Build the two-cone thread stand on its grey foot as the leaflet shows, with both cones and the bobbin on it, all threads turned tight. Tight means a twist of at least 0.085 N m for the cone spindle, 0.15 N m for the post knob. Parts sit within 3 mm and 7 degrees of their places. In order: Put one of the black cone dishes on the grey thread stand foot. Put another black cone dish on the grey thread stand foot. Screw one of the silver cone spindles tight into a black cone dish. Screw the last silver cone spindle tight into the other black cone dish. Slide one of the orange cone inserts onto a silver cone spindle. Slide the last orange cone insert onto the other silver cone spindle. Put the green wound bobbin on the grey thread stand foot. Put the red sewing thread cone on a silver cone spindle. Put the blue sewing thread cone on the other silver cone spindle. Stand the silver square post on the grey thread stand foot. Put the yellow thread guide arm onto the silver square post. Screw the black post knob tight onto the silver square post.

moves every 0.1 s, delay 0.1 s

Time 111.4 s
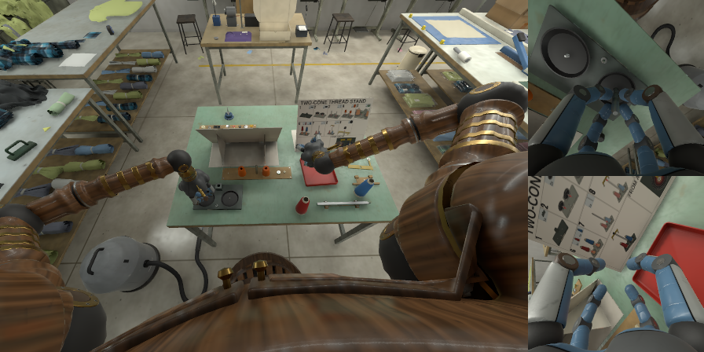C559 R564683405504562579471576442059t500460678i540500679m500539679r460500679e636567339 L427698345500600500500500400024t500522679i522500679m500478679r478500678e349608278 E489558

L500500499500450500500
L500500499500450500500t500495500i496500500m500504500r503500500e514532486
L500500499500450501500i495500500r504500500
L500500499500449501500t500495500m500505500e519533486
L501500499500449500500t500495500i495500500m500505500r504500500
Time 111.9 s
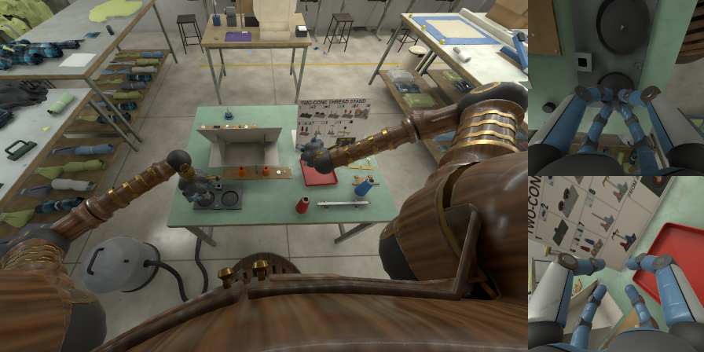C559 R564683405504562579471576442059t500460678i540500679m500539679r460500679e636567339 L427699345500600500589500453017t500518679i519500679m500481679r481500679e358630267 E489558

L500500499500458500500t500495500i495500500m500505500r504500500e519527489
L500500498500478501500t500495500i495500500m500505500r504500500
Lt500500499i500499499m500500499r505500500
Lt500500499m500500499r505500500
Lr505500500
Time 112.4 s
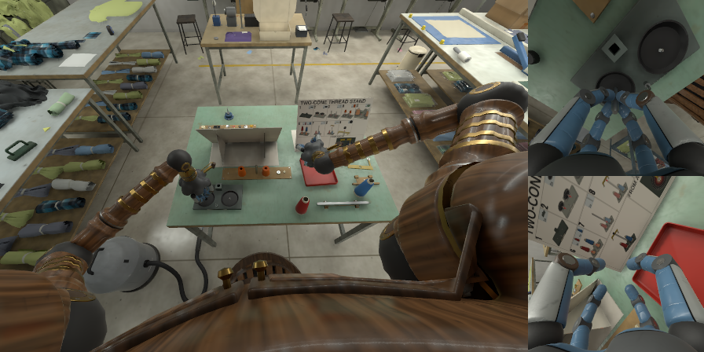C559 R564683406504562579471576442059t500460678i540500679m500539679r460500679e636567339 L427699345500600500600500502011t500515680i517501680m500484680r486500679e363637263 E489558

L499499499501509500500t500494497i491499496m500509496r505500496
L500499500501529500500t500489494i484500492m500515492r511500492
L500500500500545500500t500486493i480500490m500518490r515500489e481469518
L500499499500550500500t500486493i480501489m501519489r518500489
L499499499500551500500t500486492i479501488m502521487r520499487e482465519
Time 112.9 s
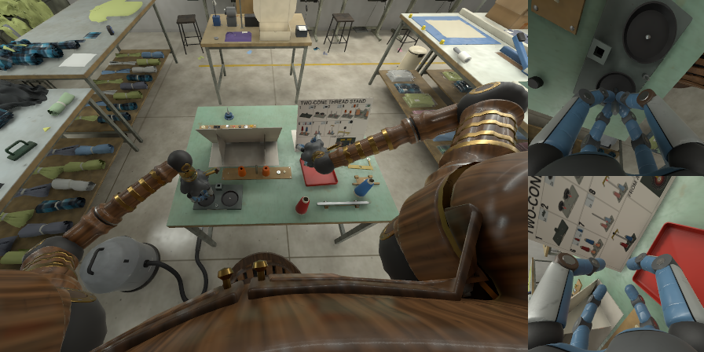C559 R564683406504562579471576442059t500460678i540500679m500539679r460500679e636568339 L427699345499600500589501453008t500513679i515500678m499485678r487500678e356626269 E489558

L499499499500551500500t500486492i480502488m503521488
L500499499500551500500e488466519
L500499499500551500500
L500499499500550500500
L500499499499550499500e494468519
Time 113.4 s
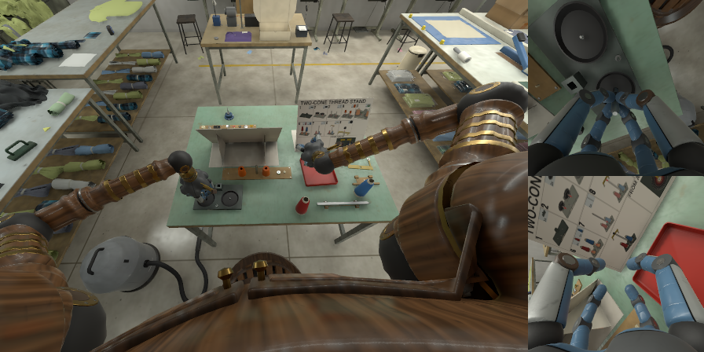C559 R564683405504562579471576442059t500460678i540500679m500539679r460500679e636568339 L427699345499600501509501400008t500513679i515500679m499485679r487500678e349608278 E489558

L501499499499551500500
L501499498500551500500
L501499498500550500500i480503489m504521488e499470518
L501499498500550500500
L501499498500551500500
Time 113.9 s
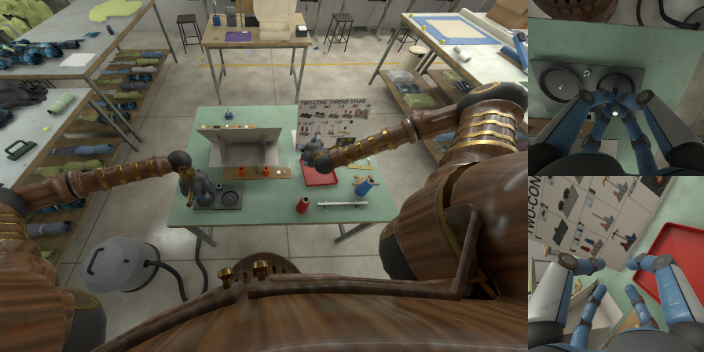C559 R564683405504562579471576442059t500460678i540500679m500539679r460500679e636567339 L427699345500600501429501430008t500513679i514500678m498486679r487500678e348593286 E489558

L501499498500550500500e504475517
L501499498500548500500i481503488m505521487r521498487
L501499497500548500500
L500499497500548500500e508476517
L500499497500548500500
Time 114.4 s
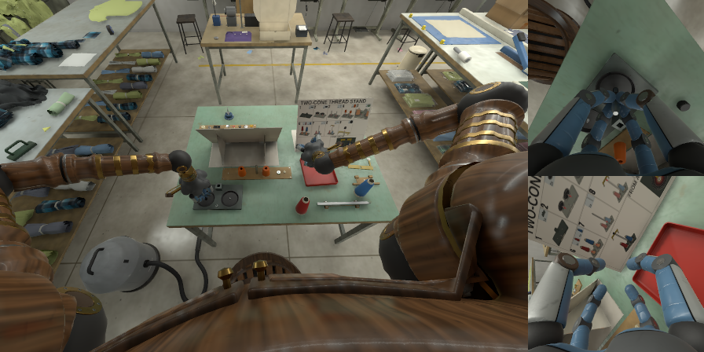C559 R564683405504562579471576442059t500460678i540500679m500539679r460500679e636567338 L427699345500600501404500528008t500513679i514500679m498486679r487500678e350576297 E489558

L500499497500548500500
L500499497500549500500t499485491i481505488m506520487r521496486
L500499497500549500500e511478516
L500499498500548500500t499485491i482506489m509520488r521494486
L500498498500548501500
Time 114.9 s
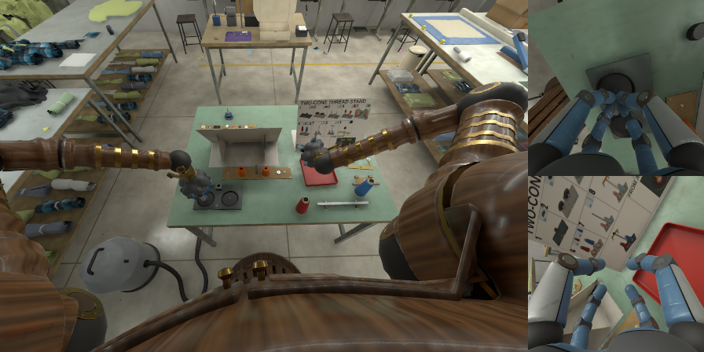C559 R564683405504562579471576442059t500460678i540500679m500539679r460500679e636568338 L427699345501600500458500591007t500513679i514499678m497487678r487502678e354566303 E489558

L500498497500549501500t499485491i482510489m511519488r521492486
L500498497500549500500t499485491i482511489m513519488r521490486
L500498497500549500500t499485492i482513489m515518489r520488487e513481513
L499498498500549500500t499485491i481515488m516517489r518487488
L499498498500536500500t498485491r518486488
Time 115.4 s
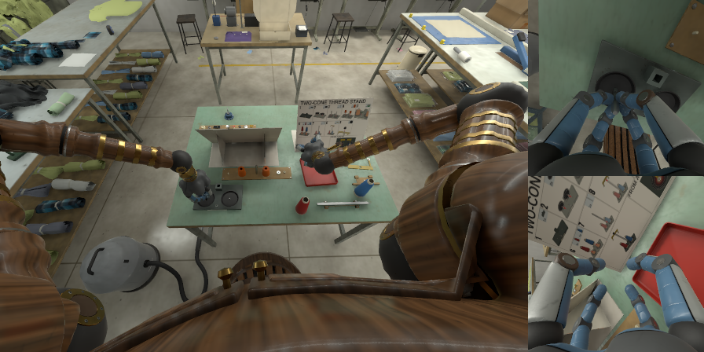C559 R564683405504562579471576442059t500460678i540500679m500539679r460500679e636567338 L427699345500600500556500583006t500513679i514494678m494488678r489505677e362554311 E489558

L498498499500515500500t498484491i480517488r517486489
Lt498484490i479517487m515515490
L498499500t498484491
L499500499t498484490r516489489
Lt498484490
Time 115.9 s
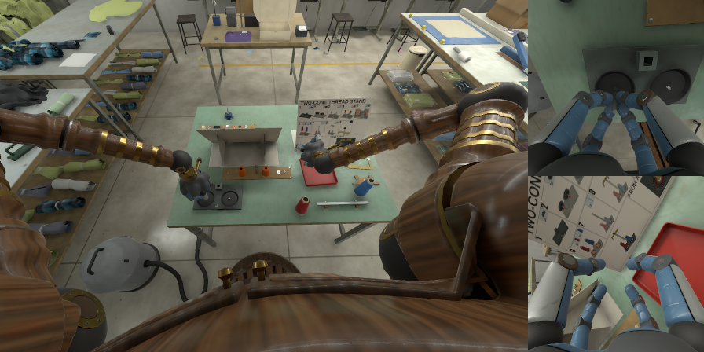C559 R564683405504562579471576442059t500460678i540500679m500539679r460500679e636567339 L427699345500600500573500568006t500514680i515494679m497489678r489500677e362553312 E489558

Lt498484490
Lt498483490m508516490r514497492
L501500499t499482490i480512488m493516490r514507492
Lt499483490i479508487m492516490r511510493
L500499499t499489494i487501493m496510495r507504496
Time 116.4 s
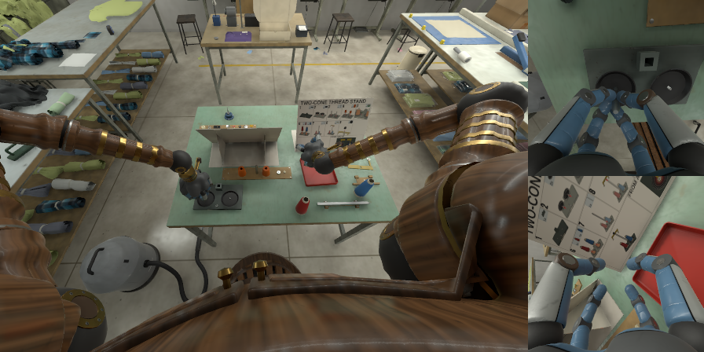C559 R564683405504562579471576442059t500460678i540500679m500539679r460500679e636568339 L427699345500600500573500568006t500514680i515508679m510489677r494490674e362553312 E489558

L499499499500501500500t500498499i500496500m499503499r501502499
L499499500t500502500i505495502m500499500r499500500
Lt500503500i505495502m500499500r498500500
Lt500503500i505495501m499498500r498500500
Lt500503500i504495500m499498500r498501500
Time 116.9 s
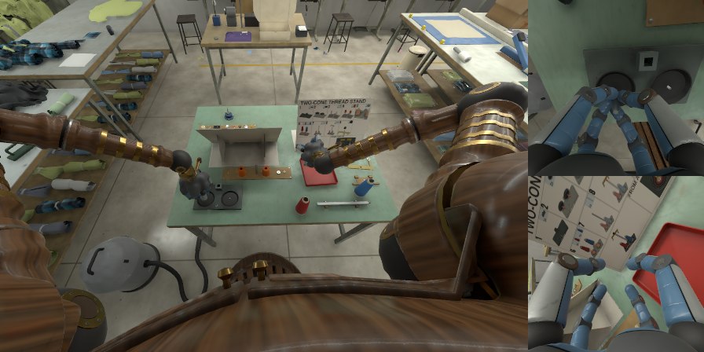C559 R564683405504562579471576442059t500460678i540500679m500539679r460500679e636568339 L427699345500600500574500568010t500517680i517507679m510487678r492489674e362553312 E489558

Lt500506499i506496499m497493500r492504501
Lt500505499i504496500m494493501r488505503
Lt500503499i502498500m493494501r486506504
R498499497t500503500i496500500m500496500r504500500 L500497499t500500499i500499500m494496501r493507503
R492498492497501501500t500509500i491500500m500490500r509500500e503510496 L500491499t500499500m496498501r498506502
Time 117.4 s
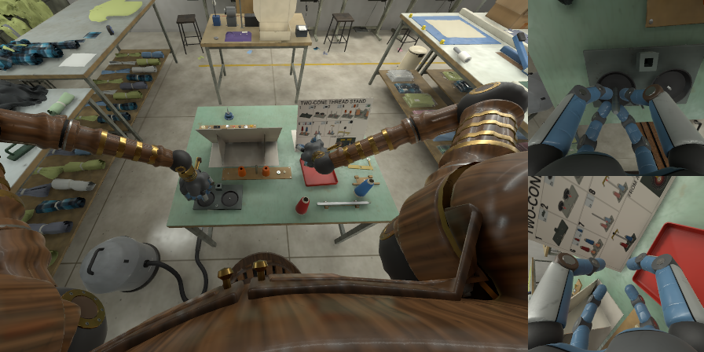C559 R564683405504562579471576442059t500460678i540500679m500539679r460500679e636568339 L427699345500600500574500568023t500523679i523500679m503480678r479494677e362553312 E489558

R483497486494503503500t500511500i488500500m500488500r512500500e508519491 L498483499501500501500t500504501i504500500m498494501r496504501
R471496478491504505500t500502500i498500499m500498499r502500499e503527493 L494472501504498502500t500510501i509500500m499489501r490502501
R461496474488505506500t500503498i493500497m500493497r507500497e492520505 L487466504507496503500m499490500r490501500
R457495474486507507500t500503500i497500500m500497500r503500500 L478467507512493504500e486479479
R454495476486507507500t500502500i497500500m500497500r503500500 L469472511516491506500e472498467
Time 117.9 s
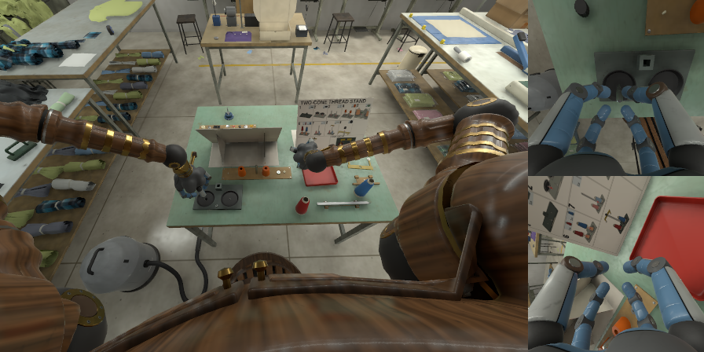C559 R550682395504574567461563433041t500469678i530500677m500529678r470500677e634577339 L423685347496600509571497571042t500531679i530501679m500470679r470500679e358541305 E489558

R452496478485508506500t500504499i494500498m500494498r506500498 L460478515519489506500e468510462
R451496482484508506500t500499501i501500501m500501501r499500501 L455485517522488506500
R450496486484509506500t500499501i501500501m500501501r499500501 L454492519523489506500
R450496491483510505500t500502499i497500499m500497499r503500499 L454499519523489506500
R450496496483510505500t500500501i501500501m500501501r499500501 L455506518524489505500
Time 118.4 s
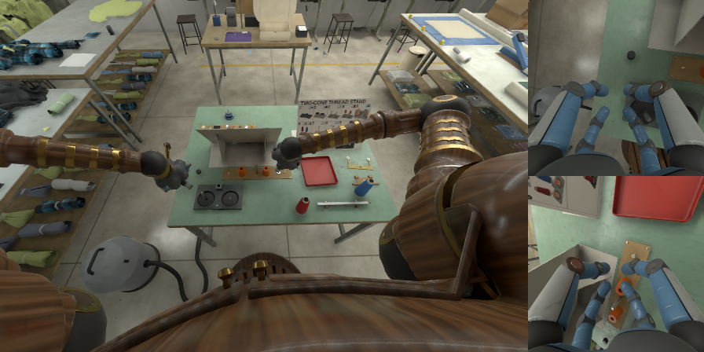C558 R523681384503591542443536426037t500471679i528500678m500527678r472500678e617583351 L400676358481588542556475579044t500532679i532500679m500468679r468500679e343550285 E489558

R450497500483510504500t500501500i499500500m500498500r501500500 L458512517524490504500
R453497504483510504500t500504499i495500498m500495498r505500498 L464514515522492503500
R458497508485509503500t500501500i501500500m500501500r499500500 L472514511519494502500
R466499510487508502500t500503498i496500498m500496498r504500498 L483511506514495502500
R473501511489507502500t500498501i503500502m500503502r497500502e469507509 L492507502508497501500e499529486
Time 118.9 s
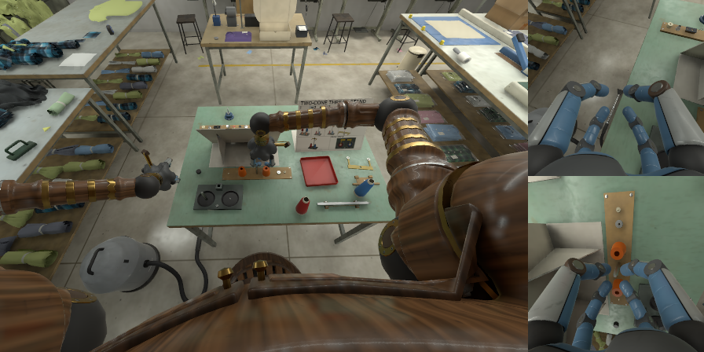C559 R497680385502599511428509432030t500474678i525500677m500524677r476500677e595590360 L380682367468566568545448572045t500532679i532500679m500468679r468500679e336574268 E489558

R482503509492505502500t500502499i497500499m500496499r503500499e477506506 L498503500504499501500e500516493
R490504506495503502500t500505498i492500497m500492497r508500497e485506503
R497504502t500499501i502500501m500503501r498500501
R501504500
R502503499501500500500
